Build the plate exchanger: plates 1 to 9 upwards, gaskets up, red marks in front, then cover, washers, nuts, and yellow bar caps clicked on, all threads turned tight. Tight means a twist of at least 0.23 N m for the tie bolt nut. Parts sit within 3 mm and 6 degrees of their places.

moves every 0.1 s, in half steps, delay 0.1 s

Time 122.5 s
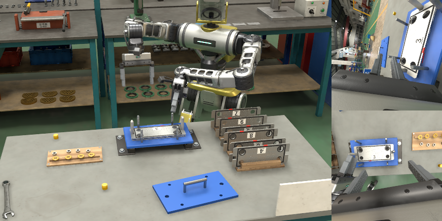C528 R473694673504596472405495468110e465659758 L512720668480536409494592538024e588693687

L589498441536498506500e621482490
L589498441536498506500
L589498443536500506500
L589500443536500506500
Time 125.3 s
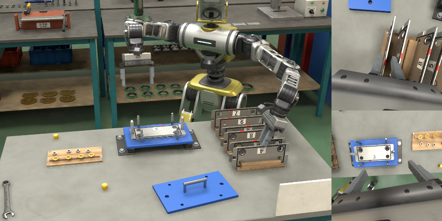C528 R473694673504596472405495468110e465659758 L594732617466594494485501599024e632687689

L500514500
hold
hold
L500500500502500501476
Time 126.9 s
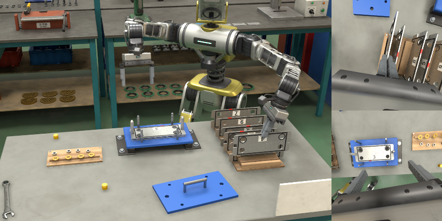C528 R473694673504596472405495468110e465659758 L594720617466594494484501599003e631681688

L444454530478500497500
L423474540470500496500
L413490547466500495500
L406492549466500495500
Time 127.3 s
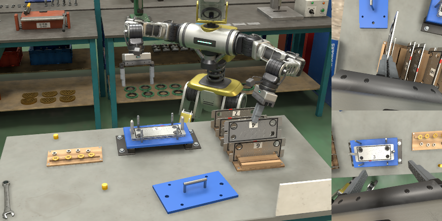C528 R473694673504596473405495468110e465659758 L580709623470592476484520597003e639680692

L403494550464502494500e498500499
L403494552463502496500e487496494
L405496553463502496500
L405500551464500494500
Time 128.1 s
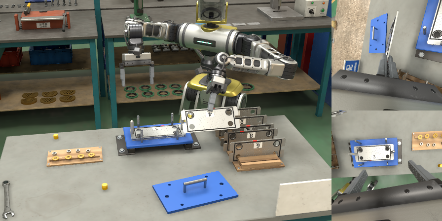C528 R473694673504596472405495468110e465659758 L542709643476571434489566574003e626682687

L410526550463500496500e401514488
L410524550464500494500
L410524548466500495500
L410524550464500494500
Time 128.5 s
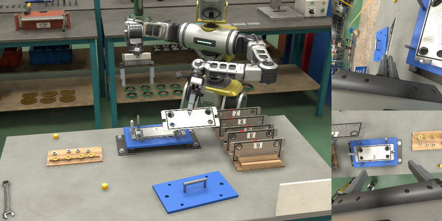C528 R473695673504596473405495469110e465659758 L520715655479549415492585552003e599687685

L409526552464500494500
L411524551464500494500e384524537
L419522547468502496500e398518542
L432516540474502496500
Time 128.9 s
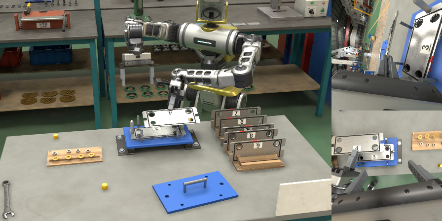C528 R473694673504596472405495469110e465659758 L501721666481526405495596528003e575692692

L452512530482500498500
L468508519488500498500
L485504508
hold
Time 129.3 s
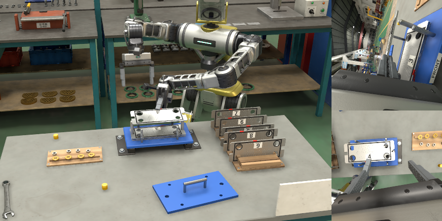C528 R473694673504596472405495468110e465659758 L492723671481515403497599516003e566695697

L500500500498500499500
hold
hold
L502504501
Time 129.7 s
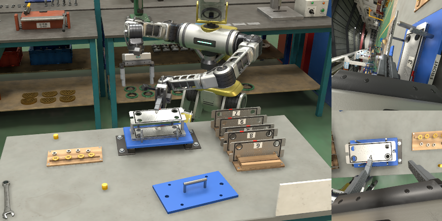C528 R473694673504596472405495468110e465659758 L492724671481514403498599515003e566695698

L502512501
L502522501
L500528500
L500536500
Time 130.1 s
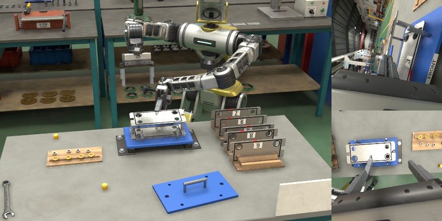C528 R473694673504596472405495468110e465659758 L492727671481514403498599515003e566698698

L500546500
L500548500
L500542500
L500528500
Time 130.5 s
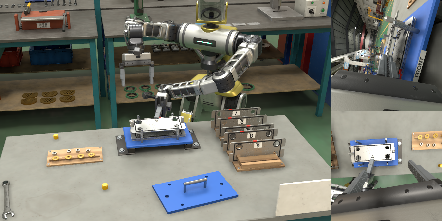C528 R473694673504596472405495468110e465659758 L492735671481514403498599515003e565702700

L500516500500500500510e499504504
L500504500500500500506e497496501
hold
hold
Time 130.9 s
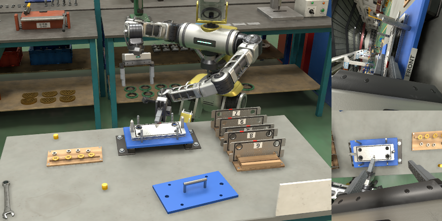C528 R473694673504596472405495468110e465659758 L492739671481514403498599515009e565704701

hold
L501500504
L499500508
L497498514
L497492520
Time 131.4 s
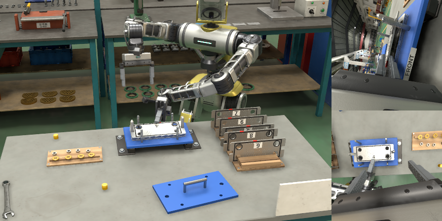C528 R473694673504596472405495468110e465659758 L492739672481514403498599515009e564704702

L500478525
L504460525500500500515
L514440522502500501500
L525428513504500501500
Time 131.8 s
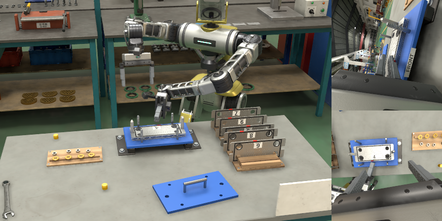C528 R473694673504596472405495468110e465659758 L492733677481515403498599515024e564701700

L540434501512500502500e537458464
L556450491520500503500e554462459
L573470484528500505500e576476456
L583488477534498505500e594490458
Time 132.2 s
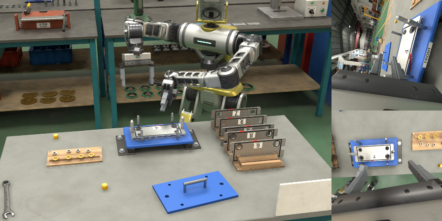C528 R473694673504596472405495468110e465659758 L500722678480523405496597524024e571694694

L589498473538498506500e608492462
L591500473538500506500
L590498475538500506500
L590498475540500505500
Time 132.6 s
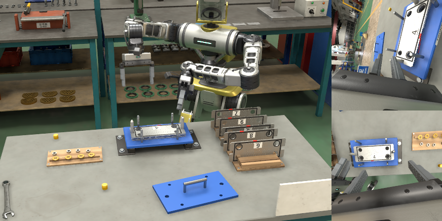C528 R473694673504596472405495468110e465659758 L521720672478549416492585551024e600692685

L589498475540500505500
L590500475538498506500
L590502477538498506500
L590504477539500504500
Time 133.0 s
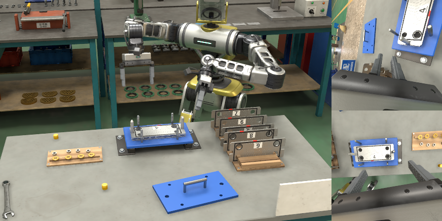C528 R473694673504596472405495468110e465659758 L540719667476570433488567574024e626690688

L590508477540500505500e611480539
L590514477540500507500e602478547
L590514477538500506500
L589516479539500504500
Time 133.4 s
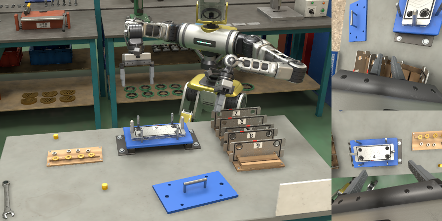C528 R473695673504596472405495468110e465659758 L557721663473584453486545588024e643687694

L589516481540500505500
L589514481540500507500
L580512482534500505500
L568510485530500504500
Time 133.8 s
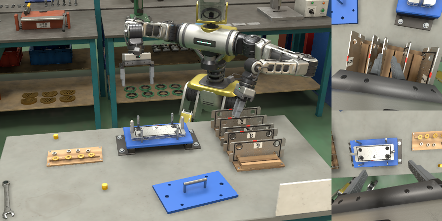C528 R473694673504596472405495468110e465659758 L579724658468593481484515598024e658684705

L547506491522500503500
L531504496514500503500
L515504499
L504502499
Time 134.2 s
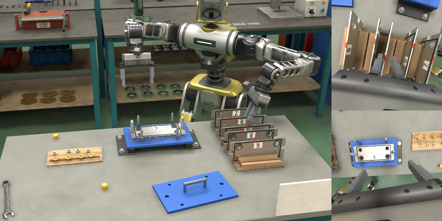C528 R473694673504596472405495468110e465659758 L588725656465594495484500599024e660684707

hold
hold
L500510500
L500522500501500498500
L501534498
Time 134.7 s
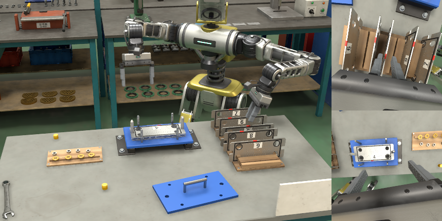C528 R473694673504596472405495468110e465659758 L588726656466594494484500599024e660684707

L499540497
L500536500
L500528500
L500514500
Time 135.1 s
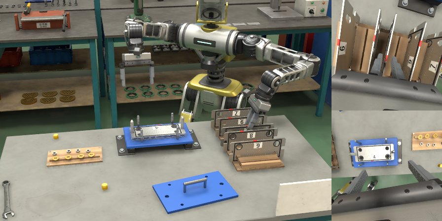C528 R473694673504596472405495468110e465659758 L588734656467594495484500599024e660686707

hold
hold
L500500500500500500476
hold
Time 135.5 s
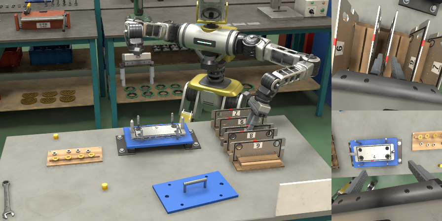C528 R473694673504596472405495468110e465659758 L588736656467594495484500599024e660686707

hold
hold
L500498500
L500492500
L500478500
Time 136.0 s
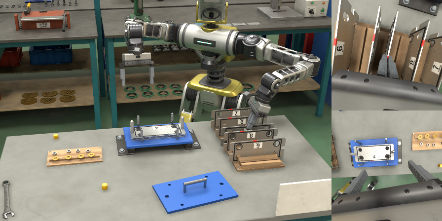C528 R473694673504596472405495468110e465659758 L588736656467594495484500599003e660686707

L500458500
L497438501
L497418501
L491412501496500499500
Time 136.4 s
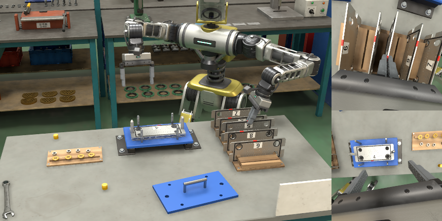C528 R473694673504596472405495468110e465659758 L588728656467594495484500599003e659685707

L480420502490500499500e486484485
L461440504484500499500e484488484
L443462506476500496500e479494480
L427478511470500496500e467496472
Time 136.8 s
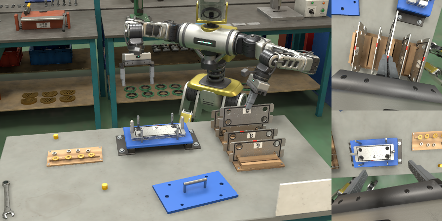C528 R473694673504596472405495468110e465659758 L584711657468594488484507599003e656682704

L418488513466500495500
L414494511464500494500
L411496513464500494500
L411494513463500496500
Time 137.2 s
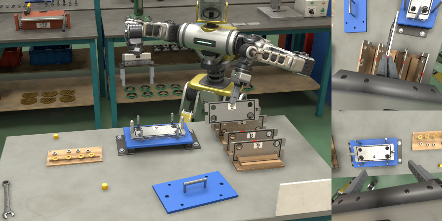C528 R473694673504596472405495468110e465659758 L567708659472590466485531594003e648682697

L411496513463500496500
L411500513464500494500
L413506513464500494500
L413514513462502494500
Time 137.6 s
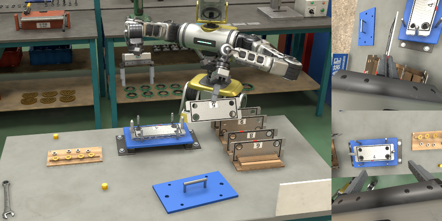C528 R473694673504596472405495468110e465659758 L545708662476577440487558580003e626684687

L413522515462502494500e401508482
L413526515463500496500
L413524515463500496500
L413526515462500494500
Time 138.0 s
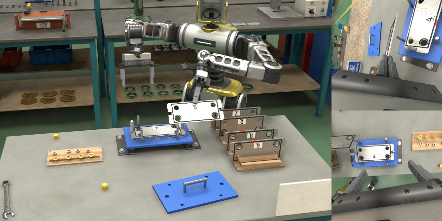C528 R473695673504596472405495469110e465659758 L529712664478561424489576564003e610686684

L413526515462500494500
L412526517464502494500
L412524517464502494500
L417524516464500494500e403514539
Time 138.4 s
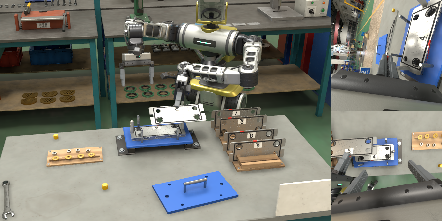C528 R473694673504596472405495469110e465659758 L508719668480536409494592538003e581691689

L425522515468500496500
L443516513476500496500
L464512507484500497500
L480506502490500499500
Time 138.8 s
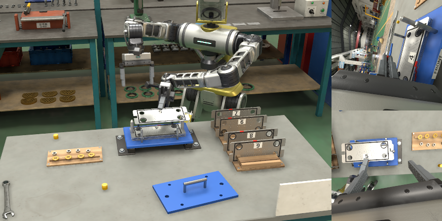C528 R473695673504596473405495469110e465659758 L493723671482517403497598518003e566694697

hold
hold
hold
hold
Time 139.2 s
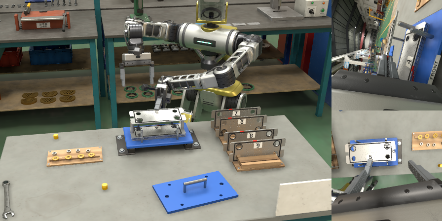C528 R473694673504596472405495468110e465659758 L492724671481514403497599515003e565695698

L500504500
L500510500
L500520500
L500528500501502498500
L500536500
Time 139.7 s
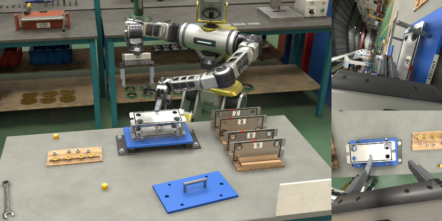C528 R473694673504596472405495468110e465659758 L492726671482514403497599515003e565696698

L500540500498500499500
L501544498
L500540500
L500528500
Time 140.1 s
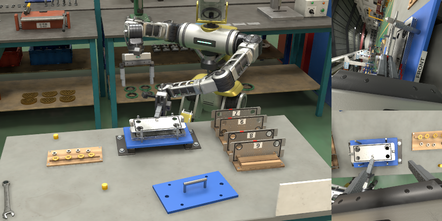C528 R473694673504596472405495468110e465659758 L492735671481514403498599515003e565702700

L500516500500500500510
L500504500500500500506
hold
L500500500
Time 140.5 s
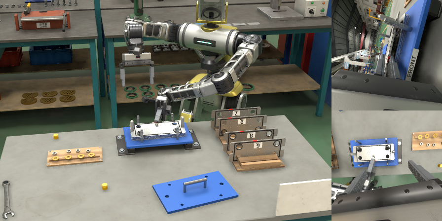C528 R473694673504596472405495468110e465659758 L492738671481514403498599515009e565704701

hold
L501500503
L499498508e496494501
L497498514e492494504
L497492522
L502478526
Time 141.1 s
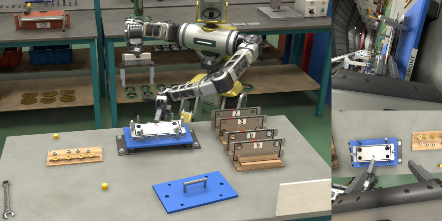C528 R473694673504596472405495468110e465659758 L492738673481514403498599515009e564703701

L506460525502500501515
L515442518
L525432506506500500500
L543440491514500503500
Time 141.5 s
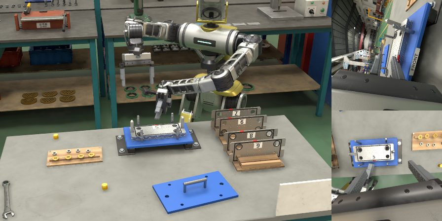C528 R473694673504596472405495468110e465659758 L493730678481515403498599516024e564699700

L561454476520498503500e566464454
L578474461528498505500e590468450
L588488451534500505500
L594496445538500506500
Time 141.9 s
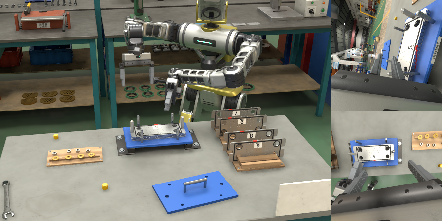C528 R473694673504596472405495468110e465659758 L505720674481529406495595530024e578692691

L594498445540500507500
L594500447538500506500
L594498447538498506500
L594498447539498504500e621476509
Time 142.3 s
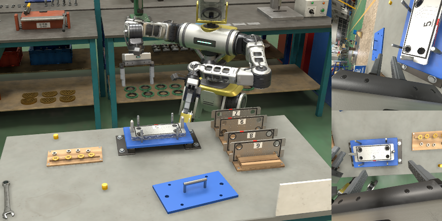C528 R473694673504596472405495468110e465659758 L528720661478556420491581558024e612689685

L595498447539500504500
L595500449538500506500
L595506449540500507500
L593512449540500507500
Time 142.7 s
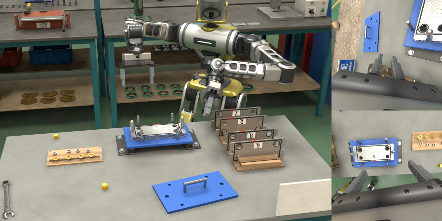C528 R473694673504596472405495468110e465659758 L548719650475575439488560579024e635685690

L593514449538500506500
L594514451539500504500
L594514451539500504500
L592516453538500506500
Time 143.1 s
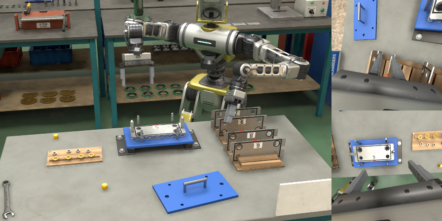C528 R473694673504596472405495468110e465659758 L566722640472587459486538591024e645685695

L591516454538500506500
L584512456534500505500
L570510462530500504500
L549506474520500503500
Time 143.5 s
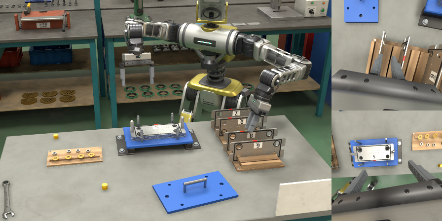C528 R473694673504596472405495468110e465659758 L585725630468593484484511598024e646685696

L530504485513500500500e484492491
L515502492506500500500
hold
hold
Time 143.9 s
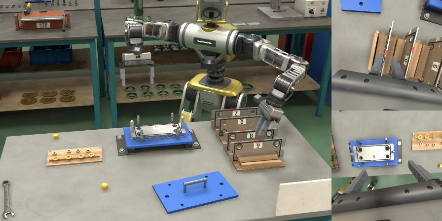C528 R473694673504596472405495468110e465659758 L592726627466594495485500599024e642684694

hold
L502510501
L502522501
L500534500
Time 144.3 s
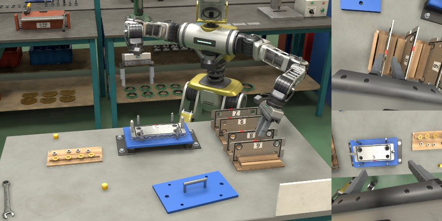C528 R473694673504596472405495468110e465659758 L593728627466594495485500599024e642685694

L500540500
L500536500
L501528498498498499500
L500514500
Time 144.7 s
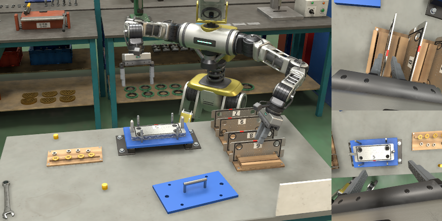C528 R473694673504596472405495468110e465659758 L592735626466594495484500599024e643687694

L500504500500500500500
hold
L500500500
hold
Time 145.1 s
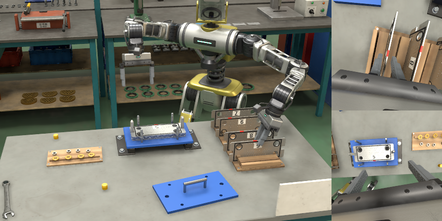C528 R473694673504596472405495468110e465659758 L592736626466594494484500599024e643687694

L500500500500500500476
hold
hold
hold
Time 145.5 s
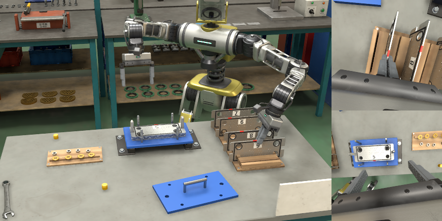C528 R473694673504596472405495468110e465659758 L593736626466594494484500599003e643687694

L500496500
L500492500
L500478500
L500458500
L500436500
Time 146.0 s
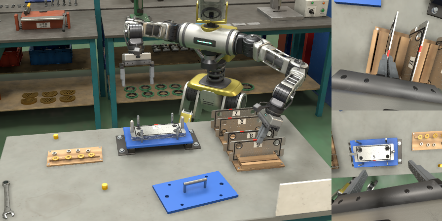C528 R473694673504596472405495468110e465659758 L593733626466594494484500599003e643686694

L497416501
L490412505496500499500
L478420509490500499500e503472499
L458438518482500498500e509478505
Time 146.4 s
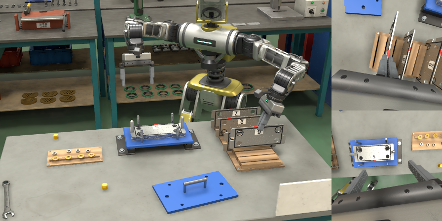C528 R473694673504596472405495468110e465659758 L591716627467594493484502599003e642681693

L439462526476500496500e511488506
L421482535470500494500
L410490537466500495500
L406494540463500496500
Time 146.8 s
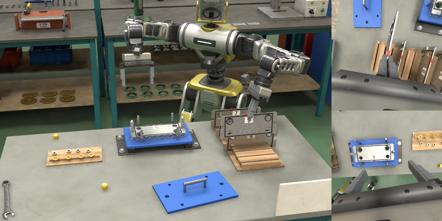C528 R473695673504596473405495468110e465659758 L580709632470593477484519597003e644679694

L406494540461502496500
L406494540462502494500
L406496540464500494500
L406502540464500494500e443500475
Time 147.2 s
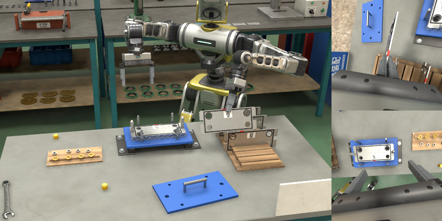C528 R473694673504596472405495468110e465659758 L560708640474584452486546588003e639680692

L408508541463502496500e430500475
L408514541463502496500e418504475
L410520542464500494500
L410526542464500494500
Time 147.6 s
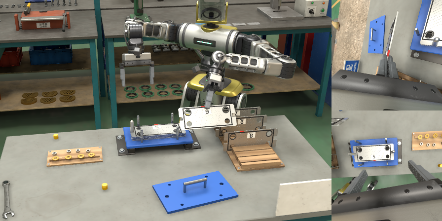C528 R473694673504596472405495468110e465659758 L540710649476569432488568573003e624681686

L411526540464500494500
L411526540464500494500
L410524542464500494500
L410526544464502494500e379520523
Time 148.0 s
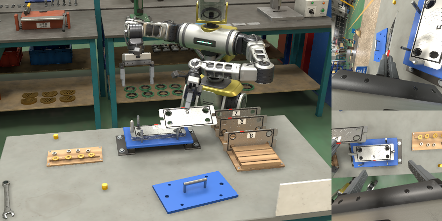C528 R473694673504596472405495468110e465659758 L518716659480547414492587549003e595687685

L410524544463502496500e382518532
L415522541466502495500
L424522538470500496500
L441516531476500496500
